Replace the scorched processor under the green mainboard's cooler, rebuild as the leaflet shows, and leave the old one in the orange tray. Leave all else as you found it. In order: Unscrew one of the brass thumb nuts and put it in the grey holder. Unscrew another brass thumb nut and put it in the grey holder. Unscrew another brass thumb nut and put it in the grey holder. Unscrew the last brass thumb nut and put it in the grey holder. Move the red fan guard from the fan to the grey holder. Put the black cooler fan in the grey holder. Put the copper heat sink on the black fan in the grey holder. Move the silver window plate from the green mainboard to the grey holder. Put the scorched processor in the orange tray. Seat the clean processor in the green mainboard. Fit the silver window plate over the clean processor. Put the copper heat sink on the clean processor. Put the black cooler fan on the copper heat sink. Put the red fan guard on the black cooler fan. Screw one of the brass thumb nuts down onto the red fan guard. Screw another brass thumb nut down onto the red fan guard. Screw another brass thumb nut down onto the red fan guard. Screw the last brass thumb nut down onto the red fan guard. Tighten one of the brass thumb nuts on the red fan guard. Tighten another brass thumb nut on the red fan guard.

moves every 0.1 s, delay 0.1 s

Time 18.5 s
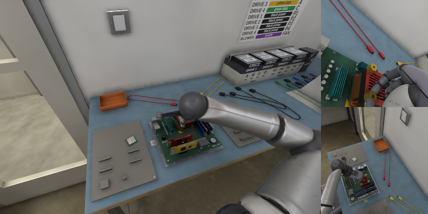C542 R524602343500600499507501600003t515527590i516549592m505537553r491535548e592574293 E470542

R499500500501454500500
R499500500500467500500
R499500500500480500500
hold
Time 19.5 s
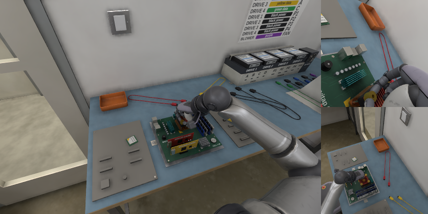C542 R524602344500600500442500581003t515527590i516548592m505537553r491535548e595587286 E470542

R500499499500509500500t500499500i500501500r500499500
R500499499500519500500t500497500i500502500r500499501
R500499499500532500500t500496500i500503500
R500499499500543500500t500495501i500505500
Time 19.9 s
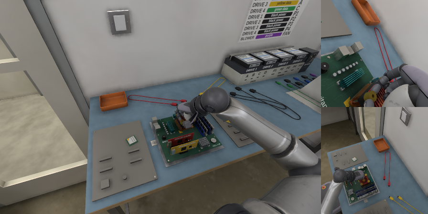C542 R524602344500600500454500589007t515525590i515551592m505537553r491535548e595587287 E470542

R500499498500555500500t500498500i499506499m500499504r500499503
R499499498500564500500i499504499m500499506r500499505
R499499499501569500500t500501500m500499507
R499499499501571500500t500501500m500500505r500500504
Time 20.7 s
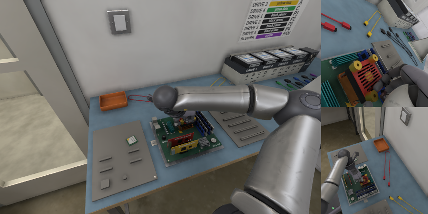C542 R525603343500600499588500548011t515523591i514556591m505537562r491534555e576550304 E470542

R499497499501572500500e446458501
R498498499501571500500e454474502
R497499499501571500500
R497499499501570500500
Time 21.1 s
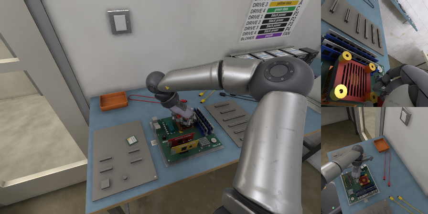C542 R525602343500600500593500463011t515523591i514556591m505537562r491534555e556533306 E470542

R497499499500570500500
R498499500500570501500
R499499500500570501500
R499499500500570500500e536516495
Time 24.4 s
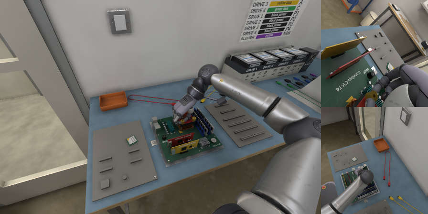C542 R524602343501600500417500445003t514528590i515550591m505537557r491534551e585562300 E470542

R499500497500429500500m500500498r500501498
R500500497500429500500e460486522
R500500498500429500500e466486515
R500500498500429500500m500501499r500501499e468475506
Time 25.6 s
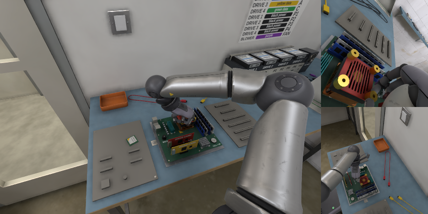C542 R525602343500600500600500506004t515527590i515549591m505538553r491536547e565541307 E470542

R500499501500430500500
R498500501500429500500e556563477
R497500501500429500500
R498500501500429500500
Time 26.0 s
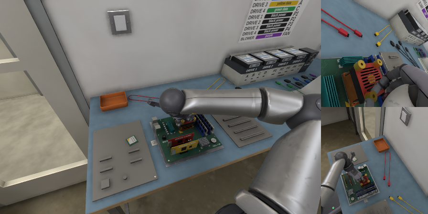C542 R525602343500600499559501580004t515527590i515549591m505538553r491536547e583553300 E470542

R498500501501431500500e529582467
R498500501501437500500
R499499500501446500500
R499499500500459500500
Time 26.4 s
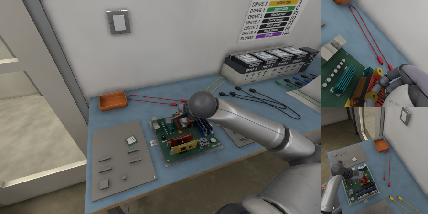C542 R524602343500600499480501598004t515527590i515549592m505538553r491536547e593581290 E470542

R499499500500472500500
R499499500500484500500
hold
hold
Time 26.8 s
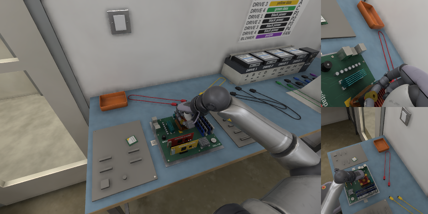C542 R524602344500600500442500582004t515527590i515549592m505538553r491536547e595586286 E470542

hold
Rt499506497i501493496
R500499499500502500500t500502499i501497499
R500498499500510500500t500499500i500501500
R500499499500519500500t500498500i500502500
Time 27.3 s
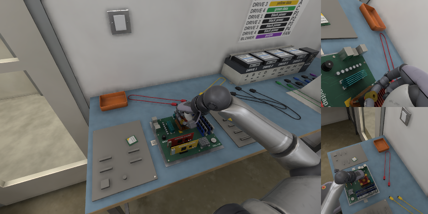C542 R524602344500600500441500581004t515527590i515549592m505538553r491536547e595586286 E470542

R500499499500532499500t500496501i500503500
R500499499500543499500t500495501i500504500
R499499498500555499500t500498500i499503500
R499499498500564500500i499503499m500499502r500499502
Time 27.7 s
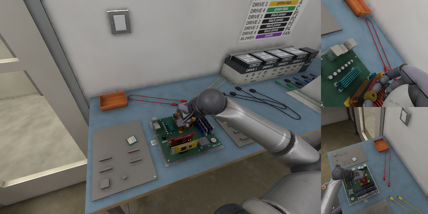C542 R525602344500600499472501596010t515523591i515553592m505538553r491536547e595582289 E470542

R499499498501569500500m500500505r500499504
R499499499501571500500t499501500i500501500m500499506r500498505
R498500499501571499500m500500505r500499505e451434530
R498500498500571499500m500500504r500499504e444432521
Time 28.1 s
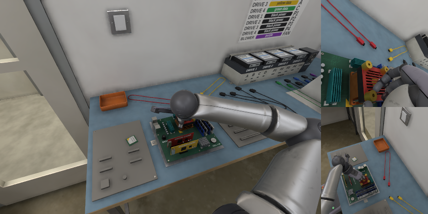C542 R525602343500600499550501586011t515523591i514555591m505537558r491534551e585562300 E470542

R499499498501571499500m500500503e440431510
R499497498501571499500e440440502
R499497499501571499500e446457501
R498497499501571500500e454474502
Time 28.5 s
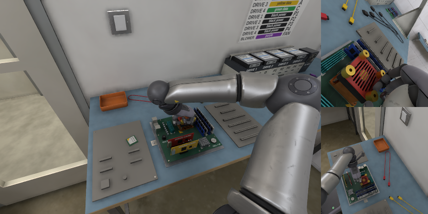C542 R525603342500600499599500517010t514523591i514556592m505536562r491533555e565539305 E470542

R497499499501571500500
R497499499500571500500
R497499499500570500500
R498499500500570500500
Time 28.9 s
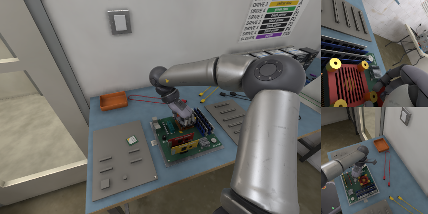C542 R524602342500600500576500435010t514523591i515556592m505536562r491533555e553533307 E470542

R498499500500570500500
R499499500500570500500e535516496
R499499500500570500500e554529492
R500500500499570500500e568545486
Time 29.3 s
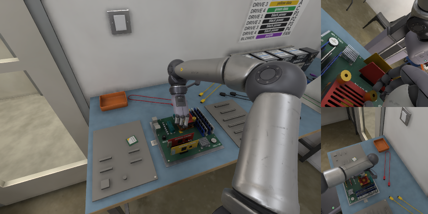C542 R524602343500600501499501400010t514523591i515556592m505536562r491533555e559536307 E470542

R500500500499570500500e571560480
R499499500500571500500e566574474
R499498500500571500500
R500498500500570501500
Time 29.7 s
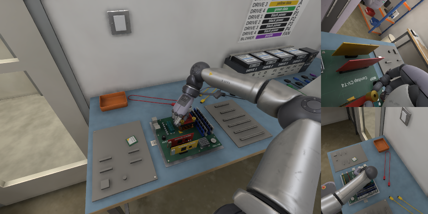C542 R523603343501600500423501436010t514523591i515556592m505536562r491533555e582556301 E470542

R500498500500564501500e527563471
R499499500500555501500
R501500501499541500500
R500499500500528501500
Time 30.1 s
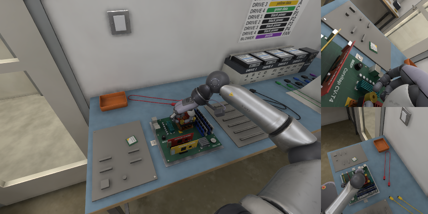C542 R523602344500600500400500510010t514523591i515556592m505536562r491533555e593579291 E470542

R500499500500516500500
R500499500500507500500
hold
R499500500
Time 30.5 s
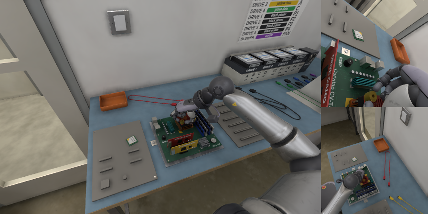C542 R524602344500600500406500535010t514523591i515556592m505536562r491533555e595583288 E470542

hold
R499500499t500504500i500496500
R499501499t500505500i500495500
Ri500495500
R499501499t500499500i501495500
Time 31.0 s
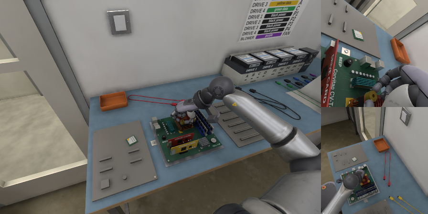C542 R524602344500600500406500535006t514526591i515553592m505536562r491533555e595583288 E470542

R499501499500499499500t500497500
Rt501501498i501497498
R499500500500497500500t501506497i501494496m500500498r500500498
R499500500500491500500t501509496i501492495m500500497
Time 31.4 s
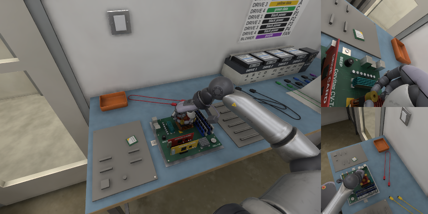C542 R524602344500600500406500535005t514525591i515549592m505536562r491533555e595583288 E470542

R499499499500481500500r500500497
R499499499500468500500t501509497i502491496m500500497
R499499499500456500500i502490495r500500498
R499499498500445500500m500500497r500500498
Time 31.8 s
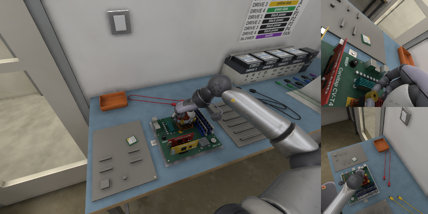C542 R524603344500600500401500515003t515527590i515549591m506537559r491533552e594580290 E470542

R499500498500437500500r500500498
R499500498500432500500
R499499498500430500500m500500498r500501498
R499499497500429500500
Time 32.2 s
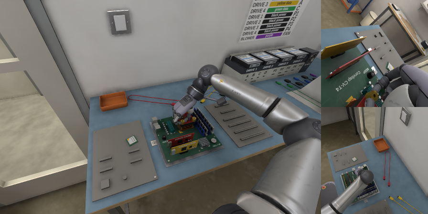C542 R524602343501600500416501445003t515527590i515550592m506537556r491533550e585563300 E470542

R500500497500429501500
R500500497500429501500t500508496m500501498r500501499
R500500498500429500500
R500500498500429500500e467474506
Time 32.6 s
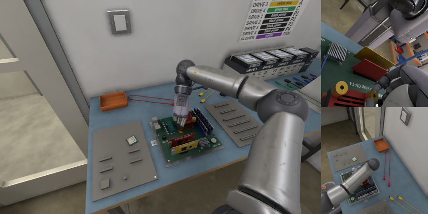C542 R524602343500600500489500401003t515527590i515549592m506537554r491535548e570553310 E470542

R501499498500429500500e471466498
R501499499500430500500r500501499
R501499499500430500500
R501499500500430500500
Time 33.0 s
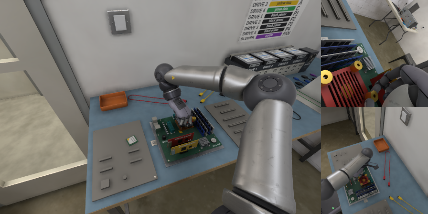C542 R524602342500600500569500428004t515527590i515549592m506538553r491536548e560543311 E470542

R501499500500429500500
R501499500500429500500
R501499501500430500500
R500499501500430500500
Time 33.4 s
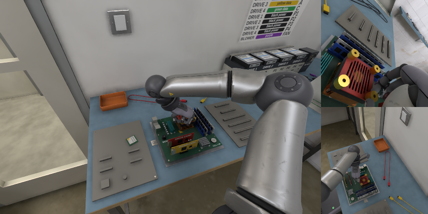C542 R525602343500600500600500507004t515527590i515549592m506538553r491536547e565541307 E470542

R500499501500430500500
R498499501500429500500e557563477
R497499500500429500500
R498499501500430500500
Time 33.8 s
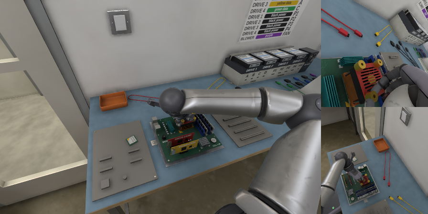C542 R525602343500600499559501581004t515527590i515549592m506538553r491536547e582553300 E470542

R498500500501431500500e527582468
R498500500501437500500
R500500500501446500500
R499499500500460500500
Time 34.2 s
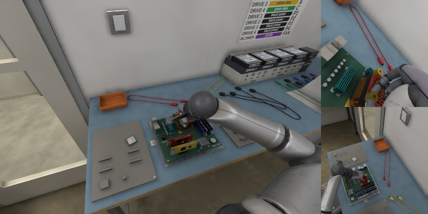C542 R524602343500600500479500598004t514527590i515549592m506538553r491536547e594582290 E470542

R499499500500472500500
R499499500500485500500
hold
hold
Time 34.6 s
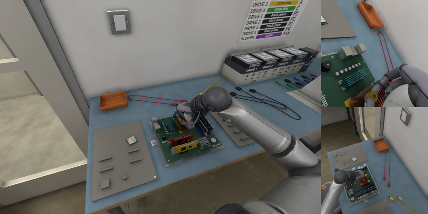C542 R524602344500600500442500582004t514527590i515549592m506538553r491536547e595587286 E470542

hold
Rt500507497i501493496
R500499499500502500500t500502499i500497499
R500498499500509500500t500499500i500501500
R500499499500519500500t500498500i500502500
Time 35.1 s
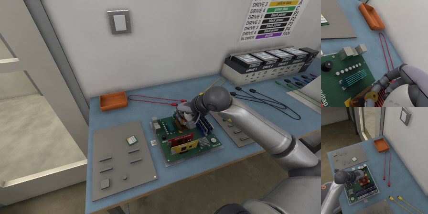C542 R524602344500600500443500582004t514527590i515549592m506538553r491536547e595587286 E470542

R500499499500532499500t500496500i500503499
R500500499500543499500t500495501i500504500
R500499498500555500500t500498500
R499499498500564500500i499504500m500500502r500499502
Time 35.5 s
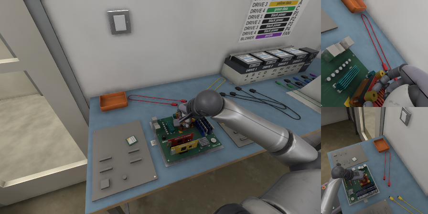C542 R525602344501600499480501598011t514522591i515553592m506538553r491536547e594583289 E470542

R499499499500569500500i499502500m500500505r500499504
R499499499501571500500t500501500m500498506r500499504
R498499498501571500500m500499506r500499505e451438530
R498499498501570499500m500500504r500499504e446436521
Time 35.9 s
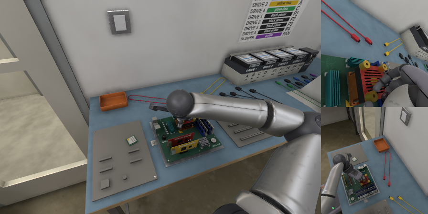C542 R525602343500600499560501580011t514523591i514556592m506536558r491535551e585561300 E470542

R498499498500570499500m500501503r500499504e440434511
R499498498501571499500e439440503
R499497499501572499500e445457501
R498498499501571499500e454474502
